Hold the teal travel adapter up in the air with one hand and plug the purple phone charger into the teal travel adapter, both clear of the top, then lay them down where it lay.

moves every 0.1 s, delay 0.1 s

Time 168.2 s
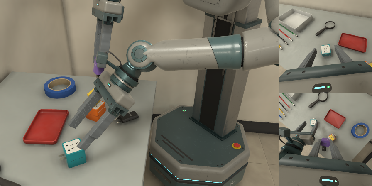C534 R468594432485596476467518593039e455523531 L456623390435570470458500591079e583561401

R488497500511507482500
R489496500511507484500
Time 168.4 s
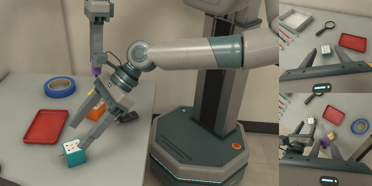C534 R465594432499599484474515596039e457527527 L456623390435570470458500591079e583561401

R490496500510507485500
R492497500508506488500
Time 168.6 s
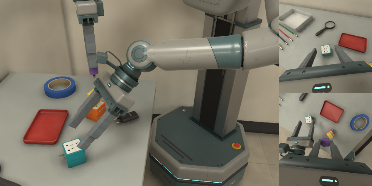C534 R463593431508599491480511597039e461529523 L456623390435570470458500591079e583561401

R494497501506504491500
R497497502504502495500
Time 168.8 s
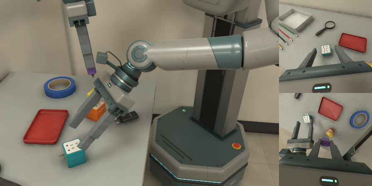C534 R462593431515599495483508598039e464530520 L456623390435570470458500591079e583561401

hold
hold
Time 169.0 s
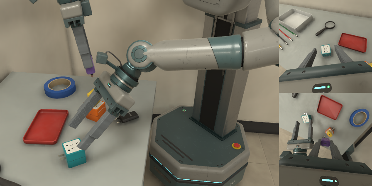C534 R462592431517598496484506599039e466530518 L456623390435570470458500591079e583561401

hold
hold
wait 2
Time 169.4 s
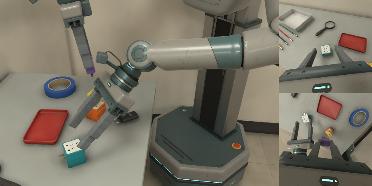C534 R462592431517599496484506599039e466530518 L456623390435570470458500591079e583561401

R501499503 L501498500
hold
R501499503
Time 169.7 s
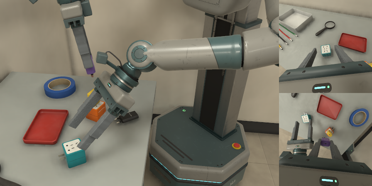C534 R462592431517599496484506599039e466530518 L456623390435570470458500591079e583561401

hold
hold
L498510500
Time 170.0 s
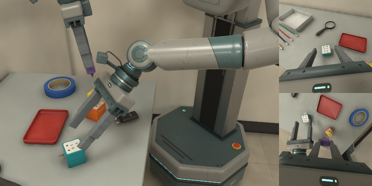C534 R462592431517599496484506599039e466530518 L456623390435570470458500591079e583561401

L496520499
L494530499
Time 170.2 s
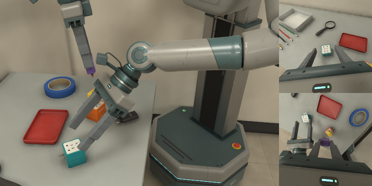C534 R462592431517599496484506599039e466530518 L455627389435570470458500591079e582563401

L494531498
L494530498
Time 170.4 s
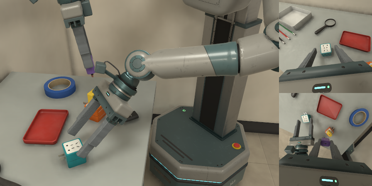C534 R462592431517599496484506599039e466530518 L454631389435570470458500591079e581564402

L495524498
L497514500e492508504
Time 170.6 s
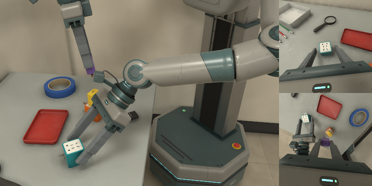C534 R462593431517599496484506599039e466530518 L453637388435570470458500591079e580568403

L499505501e494502502
hold
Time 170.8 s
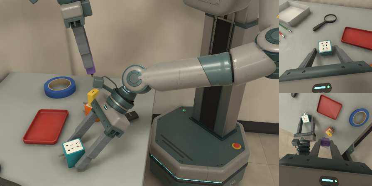C534 R462593431517599496484506599039e466530518 L452639388435570470458500591079e579570404

L500499501500499500482
hold
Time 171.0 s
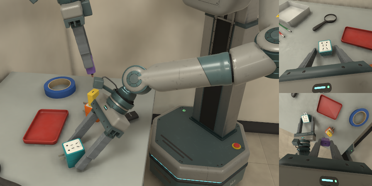C534 R462592431517599496484506599039e466530518 L452639388435570470458500591078e579570404

hold
hold
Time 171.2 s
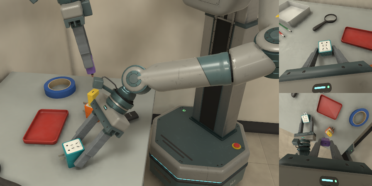C534 R462592431517599496484506599039e466530518 L452639388435570469457500590061e578570404

L501498502500500500460
L501498502500500500460
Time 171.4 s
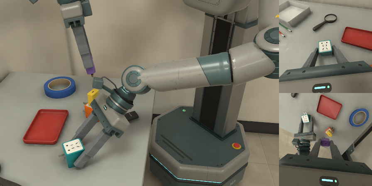C534 R462592431517599496484506599039e466530518 L452639388435570469457500590049e578570404

L501498501500500500490
L500498501499500500490
L500496501499500500490
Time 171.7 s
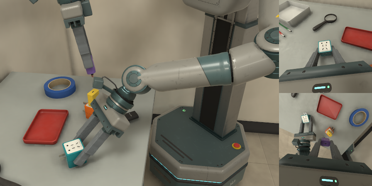C534 R462592431517599496484506599039e466531518 L452639388435570469457500590049e578570404

L500487502
L502475504500501500500
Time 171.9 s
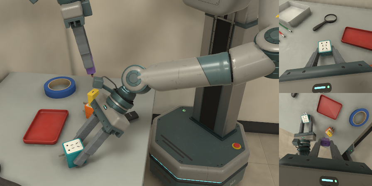C534 R462593431517599496484506599039e466530518 L452638388435570469457500590049e578569404

L509464513500502499500
L516459525500504498500e513475491
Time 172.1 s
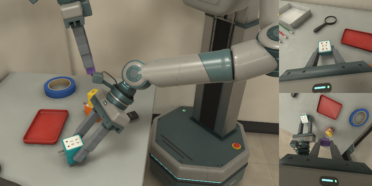C534 R462593431517599496484506599039e466530518 L453634388435570469458500591049e579568403

L525464538500506496500
L531473547499508494500
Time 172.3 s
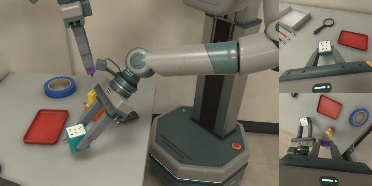C534 R462592431517599496484506599039e466530518 L457625395435571471461501592049e584562401

L536483553499509493500
L537488556500509494500e518488495
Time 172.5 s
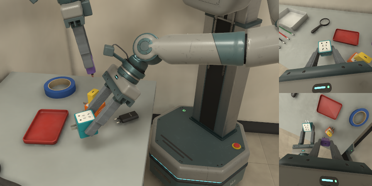C534 R462592431517599496484506599039e466530518 L464622404437573474466504594049e588559399

L537490557500510494500
L535490556500510494500
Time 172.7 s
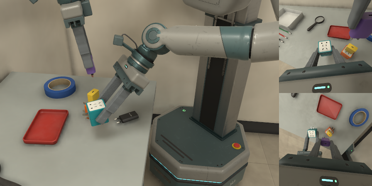C534 R462592431517599496484506599039e466530518 L469621411437574476470505595049e589558399

L523489555500510493500
L506486550500510494500e482487501
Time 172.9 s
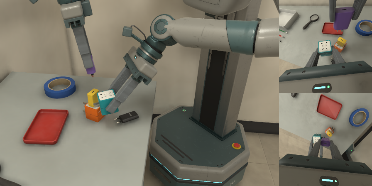C534 R462592431517599496484506599039e466530518 L476619423439577481477506597049e592556398

L481486533500507496500
L464488514500504497500
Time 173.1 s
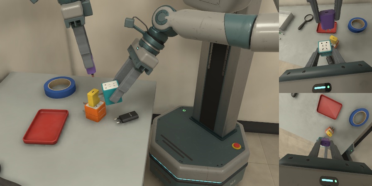C534 R462592431517599496484506599039e466531518 L474616430440579484483507598049e587554399

L460491501
L467492497
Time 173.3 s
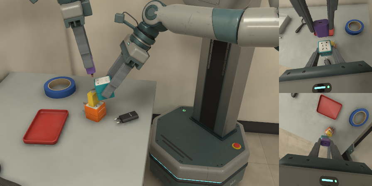C534 R462592431517599496484506599039e466531518 L469615430441580485484507598049e584553399

L481494498500500501500
hold
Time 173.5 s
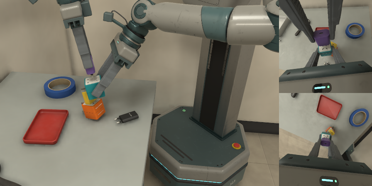C534 R462593431517599496484506599039e466531518 L463614430442580485484507598049e578552401

L499498501
hold
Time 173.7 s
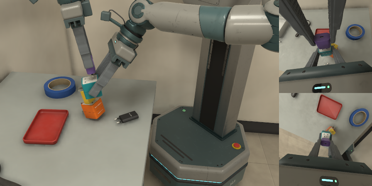C534 R462592431517599496484506599039e466531518 L462613429441579485484507598049e577552401

hold
hold
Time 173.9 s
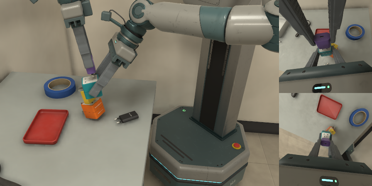C534 R462592431517599496484506599039e466530518 L462613429441579485484507598049e577552401

hold
R503499501 L502499500
R505499500 L505499499
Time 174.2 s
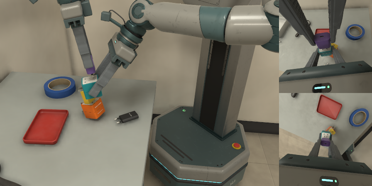C534 R462592431517599496484506599039e466531518 L462614429441579485484507598049e577552401

R507498499 L507498498
R508497498 L508497498
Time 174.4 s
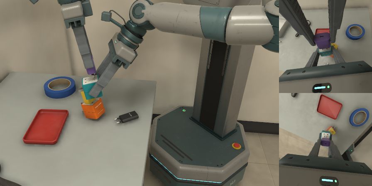C534 R463593431517599496484506599039e467531517 L463614429441579485484507598049e578552401

R509495498 L508495497
R509492498 L507492497
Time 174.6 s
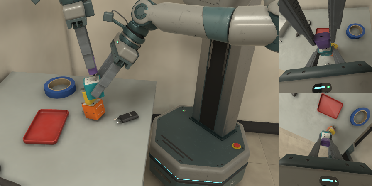C534 R464592430517599496484506599039e467530517 L464613428441579485484507598049e579552400

R508486499 L506486498
R506481500 L506481499
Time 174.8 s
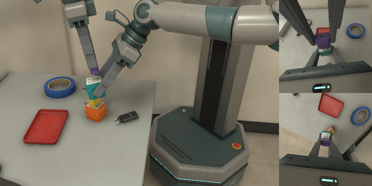C534 R465591429517599496484506599039e468530516 L465613428441579485484507598049e580552400

R504478500 L505478500e504487498
R503478501 L503477500e501486499
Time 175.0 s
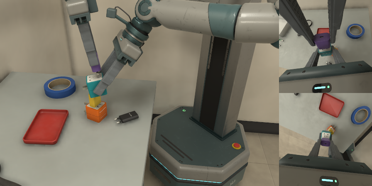C534 R466588429517599496484506599039e469528516 L466610427441579485484507598049e582550400

R502482502 L501481501e498488500
R501487502 L500487501
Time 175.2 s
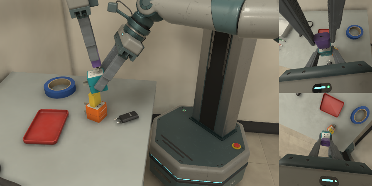C534 R467585428517599496484506599039e471526515 L467606427441579485484507598049e582547399

R501492502 L500492501
R501496502
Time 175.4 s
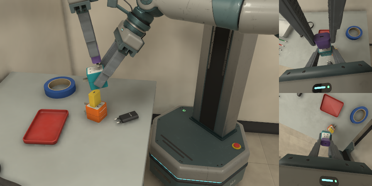C534 R467582428517599496484506599039e471525515 L467603427441579485484507598049e582546399

hold
hold
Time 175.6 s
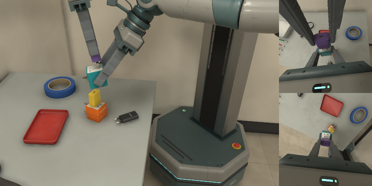C534 R467581428517599496484506599039e472524515 L467603427441579485484507598049e582545399

hold
R501500503 L500499502
R502501503500501501500
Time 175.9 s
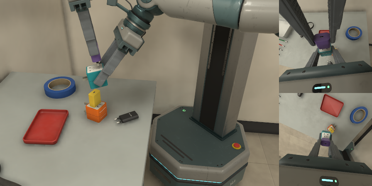C534 R467581428517599496484506599039e472524515 L467603427441579485484507598049e582545399

R502503503
R502504503
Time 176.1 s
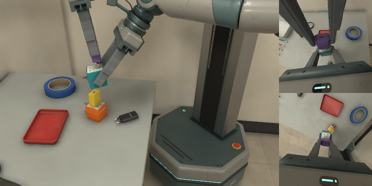C534 R467582428516599496485506599039e471524515 L467603427441579485484507598049e582545399

R502505502
R501504502
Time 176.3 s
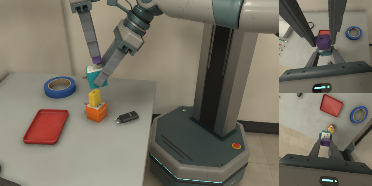C534 R467583428516599497485506599039e471525515 L467603427441579485484507598049e582545399

R501504502
R502505502
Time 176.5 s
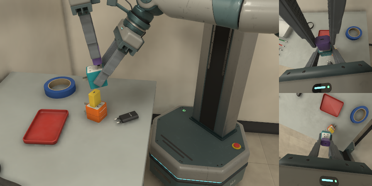C534 R467584428516599496485506599039e471525515 L467603427441579485484507598049e582545399

R502506502 L500497501
R502506502 L500496501
